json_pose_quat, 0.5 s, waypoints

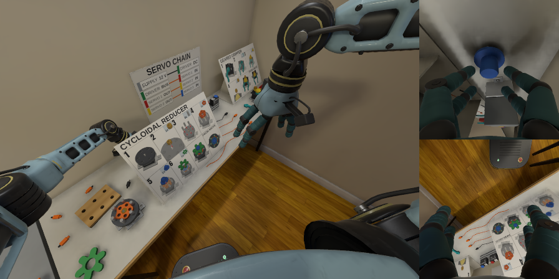R 344 -225 350, 0 0 -100, 0 100 0, 112, tips 19 -66 131, 19 66 131, -19 66 131, -19 -66 131. L 636 159 45, 18 -44 -88, 92 38 0, 42, tips 19 30 131, 19 -28 131, -19 -28 131, -19 28 131. Base. Camera 129 -21 629, 63 -17 -76, -26 -96 0
{"right": {"position": [0.344, -0.225, 0.350], "rotation": [0.001, 0.000, -1.000, -0.001], "gripper": 0.112, "thumb": [0.019, -0.066, 0.131], "index": [0.019, 0.066, 0.131], "middle": [-0.019, 0.066, 0.131], "ring": [-0.019, -0.066, 0.131]}, "left": {"position": [0.636, 0.159, 0.045], "rotation": [0.202, 0.540, 0.806, -0.136], "gripper": 0.042, "thumb": [0.019, 0.030, 0.131], "index": [0.019, -0.028, 0.131], "middle": [-0.019, -0.028, 0.131], "ring": [-0.019, 0.028, 0.131]}, "base": [0.000, 0.000, 0.000]}

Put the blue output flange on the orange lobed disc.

{"left": {"rotation": [0.202, 0.540, 0.806, -0.135], "gripper": 0.030, "thumb": [0.019, 0.024, 0.131], "index": [0.019, -0.023, 0.131], "middle": [-0.019, -0.022, 0.131], "ring": [-0.019, 0.022, 0.131]}, "base": [0.000, 0.000, -0.001]}
